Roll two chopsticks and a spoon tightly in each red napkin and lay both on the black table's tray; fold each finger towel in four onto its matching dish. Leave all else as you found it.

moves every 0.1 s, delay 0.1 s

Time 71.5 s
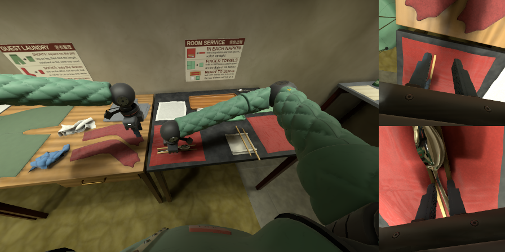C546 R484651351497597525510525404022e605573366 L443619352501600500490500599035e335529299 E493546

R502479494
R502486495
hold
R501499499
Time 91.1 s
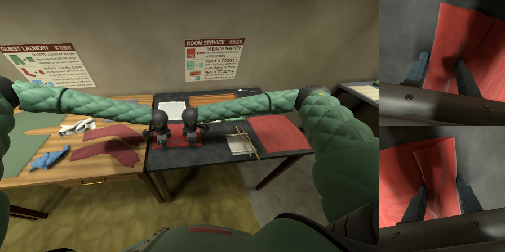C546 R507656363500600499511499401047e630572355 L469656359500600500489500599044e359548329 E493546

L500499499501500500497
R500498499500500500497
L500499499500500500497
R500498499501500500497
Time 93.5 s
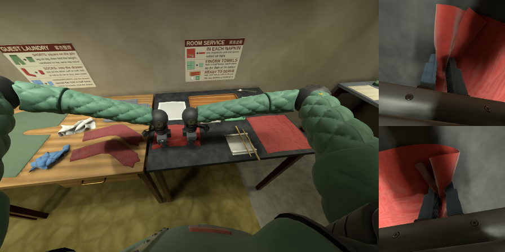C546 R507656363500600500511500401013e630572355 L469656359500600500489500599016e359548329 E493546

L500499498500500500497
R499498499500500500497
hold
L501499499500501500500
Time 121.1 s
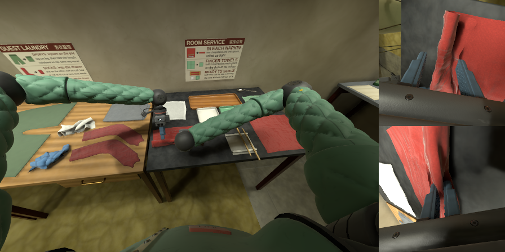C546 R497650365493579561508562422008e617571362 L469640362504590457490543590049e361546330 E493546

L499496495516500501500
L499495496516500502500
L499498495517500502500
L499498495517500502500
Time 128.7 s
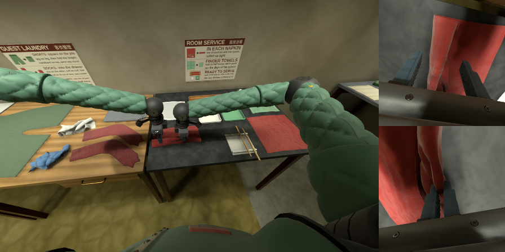C546 R497650365500600500511500401007e620566361 L465641362499600500490500599062e356536325 E493546

hold
hold
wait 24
R500499499
R500500499e495498502
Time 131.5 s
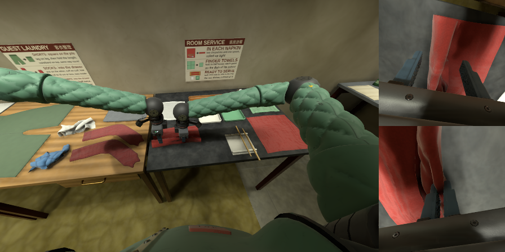C546 R497650365500600500511500401007e620566361 L465641362499600500490500599062e356536325 E493546

R500501500e495499502
R500501501e497503501 Le503500503
R501502500
R501501500
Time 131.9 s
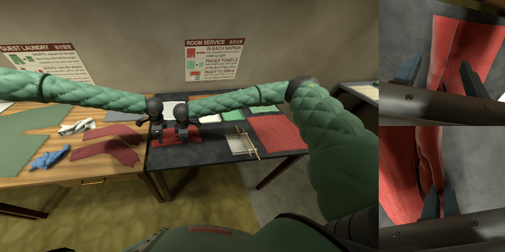C546 R497651365500600500511500401007e619566362 L465641362500600500490500599062e356536325 E493546

R500502500
R500499499
hold
hold
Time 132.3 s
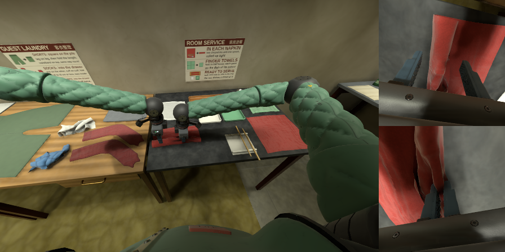C546 R497652365500600500511500401007e619566362 L465641362499600500490500599062e356535325 E493546

hold
hold
hold
hold
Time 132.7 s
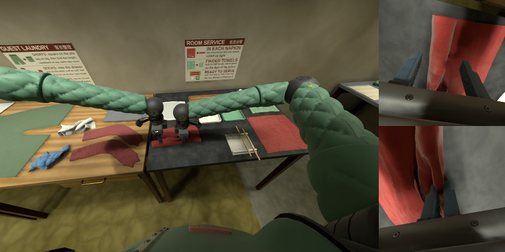C546 R497652365500600500511500401007e619566361 L465641362499600500490500599062e356535325 E493546

hold
hold
R500498499500500500504
R500498499500500499508
hold
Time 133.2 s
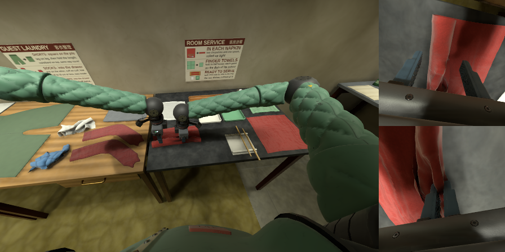C546 R497652365500600500511500401011e619566361 L465641362499600500490500599062e356535325 E493546

R500499499501500500505
hold
R501498499
hold
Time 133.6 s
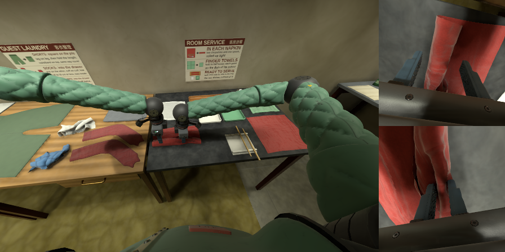C546 R497652365500600501511500401020e619566362 L465641362499600500490500599062e356535325 E493546

hold
hold
hold
R500495499 L500498500
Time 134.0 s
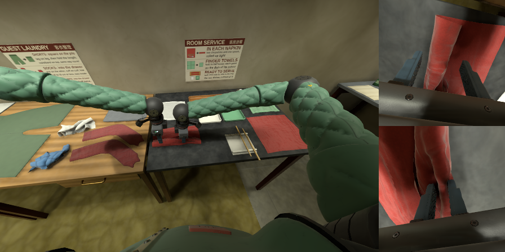C546 R497651365500600500511500401020e619566362 L465641362499600500490500599062e356535325 E493546

R500490499500500500503 L500498501500500500496
R500483499 L500497502
R501478500500500500504 L500497504500500500491
R502476504 L500496509
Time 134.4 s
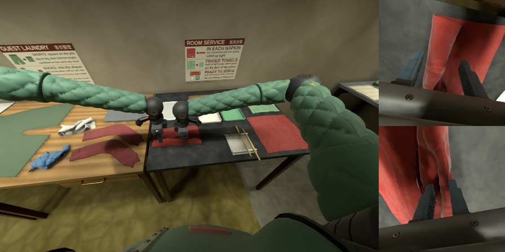C546 R497647365500600501511501401024e619564362 L465641363500600500490500599053e356535325 E493546

R503478510499501500500 L500497513500500500494
R505486519 L499498519
R506494525500500500503e501495500 L499500523500500500495
R507499528 L498500525
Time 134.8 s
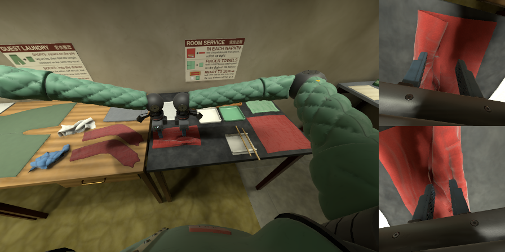C546 R498640371500600500510500400027e621560361 L465640370500600500490500599042e357536326 E493546

R507500528 L499500524500500500494e510503509
R507500529 L499500524e510503509
R507500527 L499500524501500500496e510506509
R506500524 L499500521e509507508
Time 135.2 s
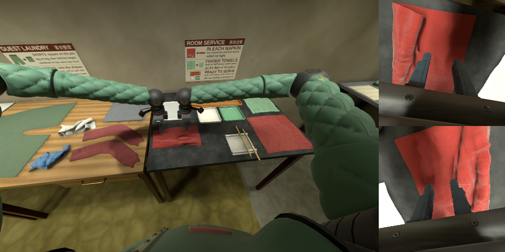C546 R501641383500600500510500401027e622559361 L464641380500600500490500599032e360536328 E493546

R505499522500500500503 L499499519e509507508
R504499516 L499499513500500500500e508507507
R503499511 L499499509e507506506
L500498504e506504505
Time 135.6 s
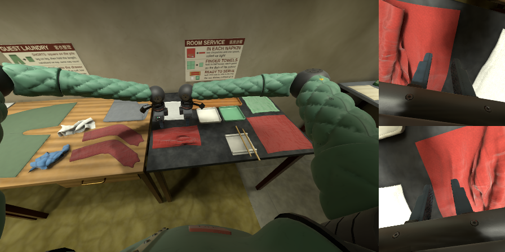C546 R503641391500600499510499401030e622559360 L464641387500600500489500599032e362537330 E493546

hold
R500498499
L500499499
hold
hold
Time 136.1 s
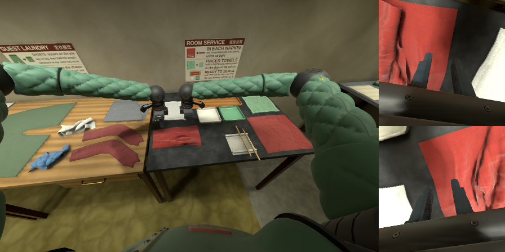C546 R503641392500600500510500401030e622559361 L464641388500600500489500599032e362537330 E493546

hold
R500502499 L500502499
R500505499 L500505499
R500510500 L500510498
R500514500 L501513498500500500497
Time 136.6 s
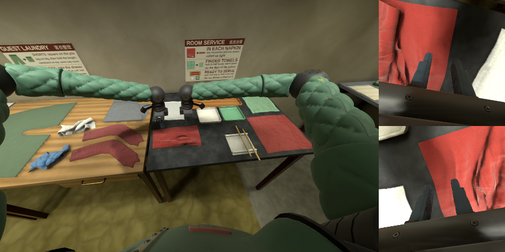C546 R503643393500600500510500401030e622559361 L464643388500600500489500599032e362538330 E493546

R500518500 L501518498
R500519500501500500497 L501519498
R499518501501500500497 L500518498e505513505
R499515500 L500515499e507511506
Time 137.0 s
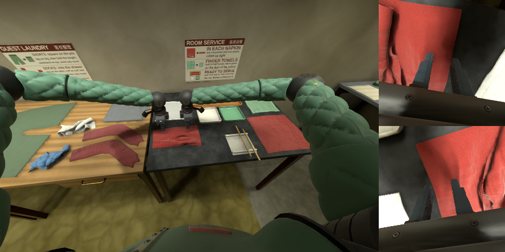C546 R503651393500600500510500401030e621563361 L464651388500600500490500599029e363542331 E493546

R500511500 L499512499e504510504
R500507499 L500508499e503510503
R500503499 L500503499e502507502
Le502506502
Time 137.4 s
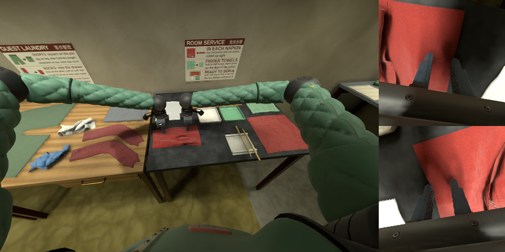C546 R503655393500600500510500401027e620566361 L464655388500600500489500599029e364544332 E493546

hold
hold
hold
hold
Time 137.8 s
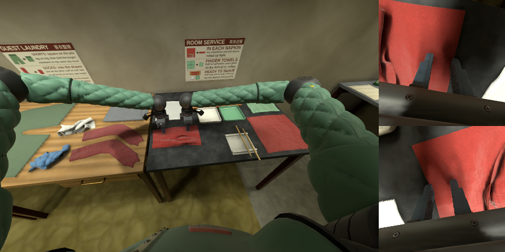C546 R503655393500600500510500401027e620566361 L464655388500600500489500599029e364544332 E493546

R500500499 L500500499
R500501499 L500501499
R500501499 L501501499
R500501499 L501501499
R500502499
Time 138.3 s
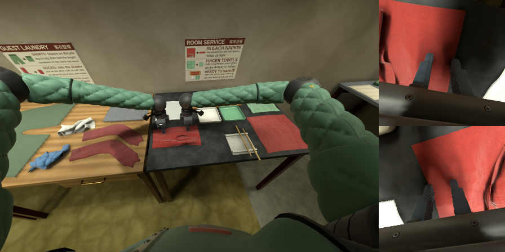C546 R503655393500600500510500401027e620566361 L464656388500600500489500599029e364545332 E493546

R500502499500500500495 L500501499500500500493
R500501498 L500501498
R500501498500500500490 L500501497500500500497
R501501497 L500502496
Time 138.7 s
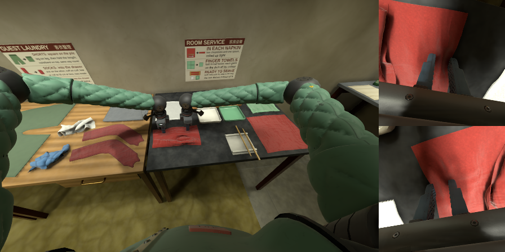C546 R503655393500600500510500401018e620567361 L464656388500600500489500599020e364545333 E493546

R501502496500500500497 L500501496500500500495
L500501496
R500501496500500500496 L500501497500500500497
R501501496 L500501497
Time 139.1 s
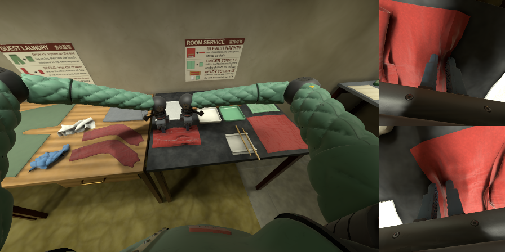C546 R503655393500600501510501401011e620567361 L464656387500600500489500599012e364545333 E493546

R501501496500500500497 L500501497500500500497
R501501496 L500501496
R500501496499500500497 L500501496500500500497
R501501496 L500501496
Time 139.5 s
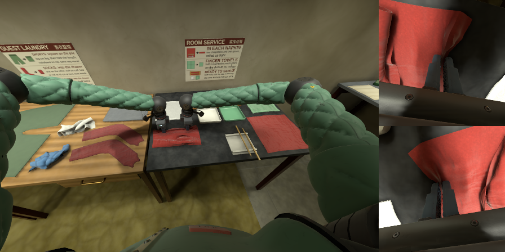C546 R503655392500600501511501401002e621567361 L464656386500600500489500599002e364545332 E493546

R501501497500500500500 L500501496
R501502497 L500501496
R501501496 L500501496
hold
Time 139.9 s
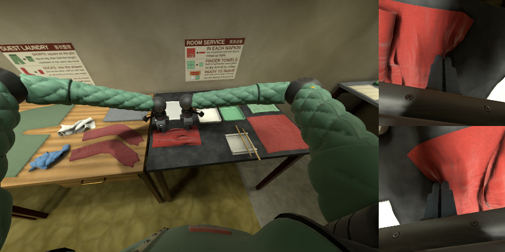C546 R503655391500600501511501401002e621567360 L464656385500600501489499599002e363545332 E493546

hold
R500502499
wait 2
R501500498 L500499498
R501498497 L500497497
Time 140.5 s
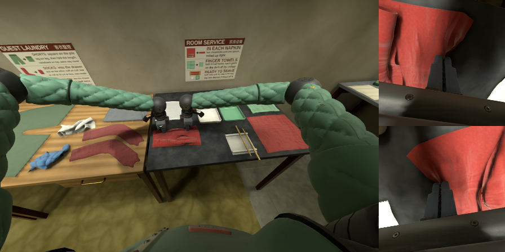C546 R503655391500600500511500401002e621567361 L464656385500600501489499599002e363545332 E493546

R501494496 L500493497
R501490496 L500490497
R501487495 L500487496
R501486493 L500486495499500500500
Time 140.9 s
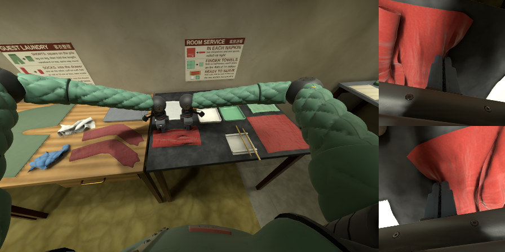C546 R503654389500600500511500401002e622566360 L464654384500600500489500599002e363544331 E493546

R501486493 L500487495
R501487492 L500488494
R501489491499500500500 L501489491e500496500
R501490489 L501489490e500495500
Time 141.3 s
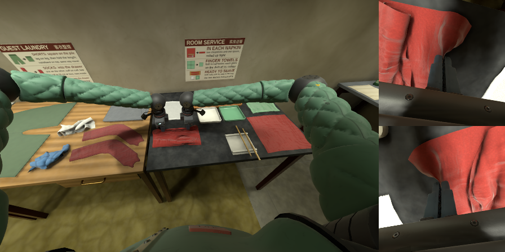C546 R504649387500600500511500401002e623564360 L464649383500600499489501599002e361542330 E493546

R502490489 L501490489
R502491488 L501491488
R501492488 L501491488
R501492488 L501492487
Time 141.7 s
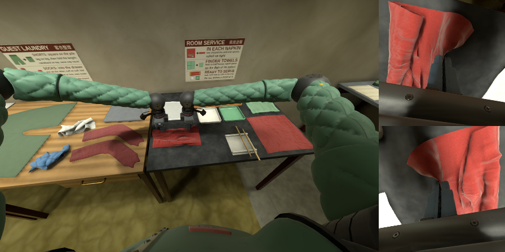C546 R504646383500600500511500401002e625563359 L464646379500600500489500599002e360540329 E493546

R502493487 L501493487
R502493486 L501494487
R502495486e501498500 L502494486
R501496486 L502495486
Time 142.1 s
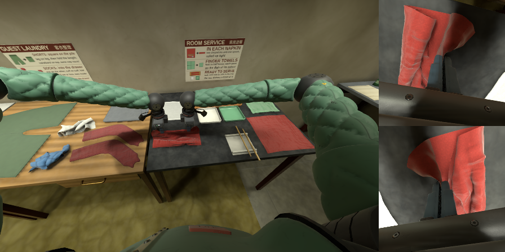C546 R505643378500600500511500401002e627562358 L465643374500600500489501599002e358538327 E493546

R501497486 L501496486
R501497486 L501497486e500500500
R502497486 L501498485
R502497486 L502498485
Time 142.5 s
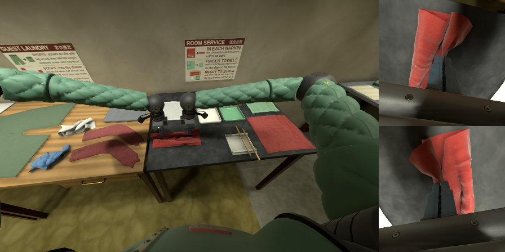C546 R505642373500600500511500401002e628561358 L465642368500600500489500599002e357537326 E493546

R502498485 L502498485
R502499485 L501498486
R502499485 L501499485
R501498485 L501500485
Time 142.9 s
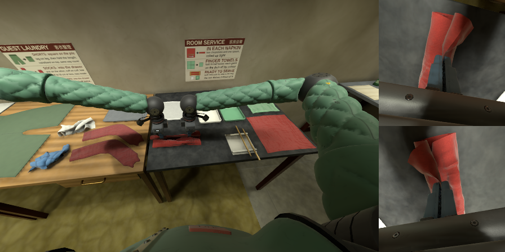C546 R506641367500600500511500401002e629561357 L466641363500600500489500599002e356537325 E493546

R502499486 L502500485e500501501
R502500486 L502499486e500499501
R502500487 L502499487
R501500488 L502499488
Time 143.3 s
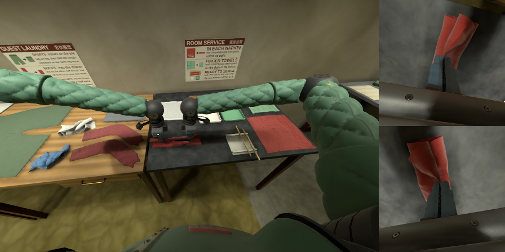C546 R506642362500600500511500401002e630562357 L467642357500600500489500599002e356537325 E493546

R501499491 L501499491
R501499494 L500499494
R500499496 L500499496
hold
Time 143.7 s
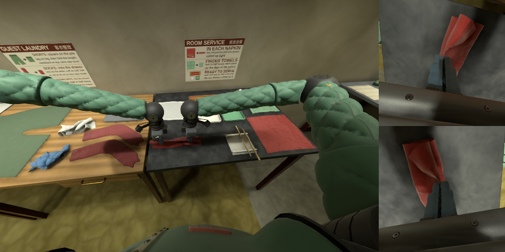C546 R507642358500600500511500401002e630563357 L467642354500600499489501599002e355537325 E493546

hold
hold
hold
R501498497 L500499497
R501499495499500500500e498499501 L501499495499500500500
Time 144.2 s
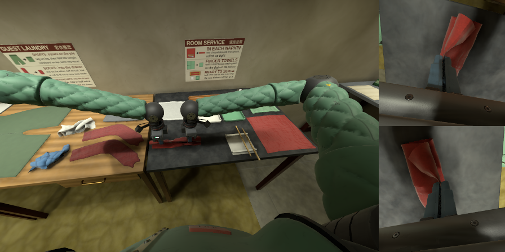C546 R506642358500600500511500401002e630563357 L467642354500600499489501599002e355537325 E493546

R501499493498500500500 L501500493498500500500
R501499491498500499500 L501500491497500500500
R501499489497500499500 L501500489497500499500
R501499487497500499500 L501499488497500499500
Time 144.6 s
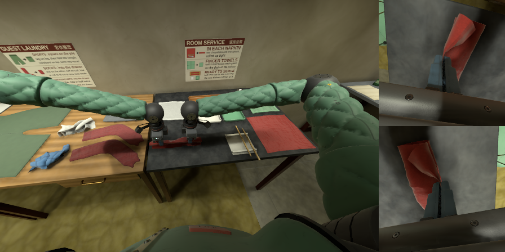C546 R507642356500600497511497401002e630562357 L467642351500600497489503599002e355537325 E493546

R501499487496500500500 L501500487497500500500
R502500487496500500500 L502500487496500500500
R502500487496500500500 L502500487496500500500
R502500487496500499500 L502500487496500500500e501503502
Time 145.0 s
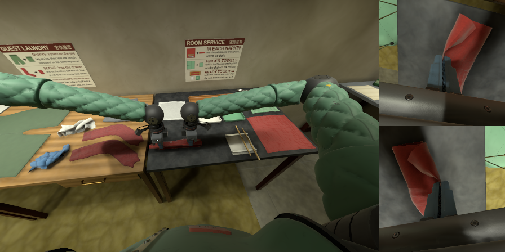C546 R507642351501600492511492401002e630563357 L468643346501600492489508599002e355539324 E493546

R501499488497500499500 L501500488497500500500e502503502
R501499489497500499500 L501499490497500499500e501502501
R501499492 L501499492
R501499494499500500500 L501499494499500500500
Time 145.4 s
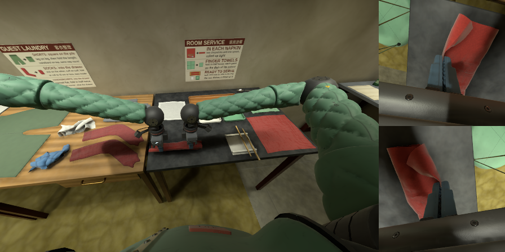C546 R508643346502599488510488401002e630564356 L468643342501599487489513599002e354539324 E493546

hold
hold
R500499499 L500499499
hold
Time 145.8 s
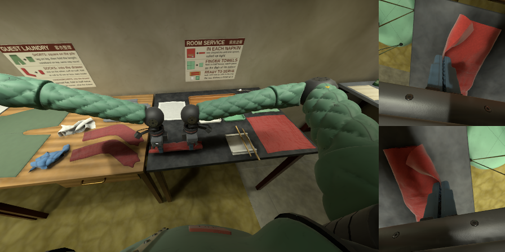C546 R508643345502599487510487401002e630565356 L469643341501599486489514599002e355539324 E493546

hold
hold
R500500499 L500500499
R500501498 L500501498
R500503498499500500500 L501503497
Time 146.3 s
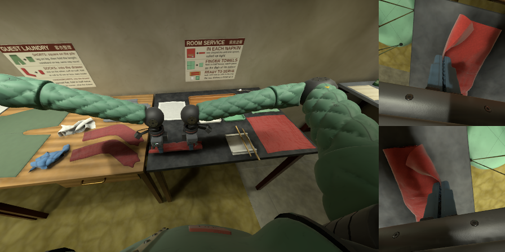C546 R508643345502599487510487401002e630565356 L468644341501599486489514599002e355539324 E493546

R500505497 L501505497
R501507497 L500507497499500500500
R501508497 L500507498
R500508498501500500500 L500508498501500500500
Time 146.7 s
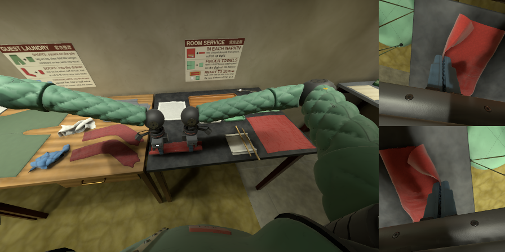C546 R508646344502599486510486402002e630566356 L469646340502599486489514598002e355541325 E493546

R500508499502500500500 L500508498503500500500
R500508499503500501500 L500508499503500500500
R500508500504500501500 L500508500503500500500
R500508501505500500500 L501508501504500501500
